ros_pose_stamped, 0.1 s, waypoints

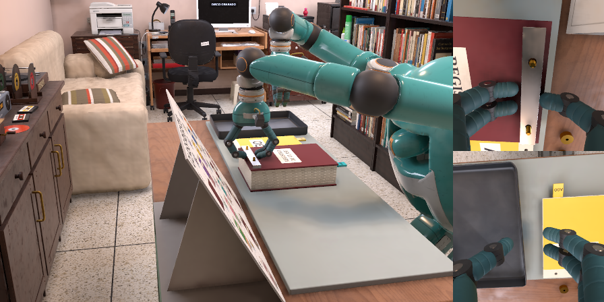R 392 -310 139, 0 0 -100, 10 99 0, 36, tips 0 -27 145, 12 26 147, -12 26 147. L 572 -34 68, -1 1 -100, 99 -11 -1, 22, tips 0 20 129, 12 -19 131, -12 -19 131. Base. Camera 932 1011 488, -26 -90 -34, -96 27 0
right_pose: {position: {x: 0.3921, y: -0.3105, z: 0.1389}, orientation: {x: -0.051, y: -0.999, z: 0.001, w: 0.001}}
right_gripper: {position: 0.0358}
right_thumb: {thumb_x: 0.0000, thumb_y: -0.0271, thumb_z: 0.1451}
right_index: {index_x: 0.0115, index_y: 0.0255, index_z: 0.1467}
right_middle: {middle_x: -0.0115, middle_y: 0.0260, middle_z: 0.1468}
left_pose: {position: {x: 0.5716, y: -0.0344, z: 0.0681}, orientation: {x: -0.744, y: -0.668, z: 0.002, w: 0.006}}
left_gripper: {position: 0.0224}
left_thumb: {thumb_x: 0.0000, thumb_y: 0.0204, thumb_z: 0.1294}
left_index: {index_x: 0.0115, index_y: -0.0188, index_z: 0.1306}
left_middle: {middle_x: -0.0115, middle_y: -0.0194, middle_z: 0.1306}
base: {forward: 0.0000, left: 0.0000, turn_left: 0.000}

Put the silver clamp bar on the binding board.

right_pose: {position: {x: 0.3928, y: -0.3104, z: 0.1386}, orientation: {x: -0.051, y: -0.999, z: 0.001, w: 0.001}}
right_gripper: {position: 0.0362}
right_thumb: {thumb_x: 0.0000, thumb_y: -0.0269, thumb_z: 0.1451}
right_index: {index_x: 0.0115, index_y: 0.0264, index_z: 0.1457}
right_middle: {middle_x: -0.0115, middle_y: 0.0266, middle_z: 0.1471}
left_pose: {position: {x: 0.5720, y: -0.0344, z: 0.0675}, orientation: {x: -0.742, y: -0.670, z: 0.006, w: 0.009}}
left_gripper: {position: 0.0167}
left_thumb: {thumb_x: 0.0000, thumb_y: 0.0190, thumb_z: 0.1294}
left_index: {index_x: 0.0115, index_y: -0.0148, index_z: 0.1306}
left_middle: {middle_x: -0.0115, middle_y: -0.0149, middle_z: 0.1298}
base: {forward: 0.0000, left: 0.0001, turn_left: 0.000}
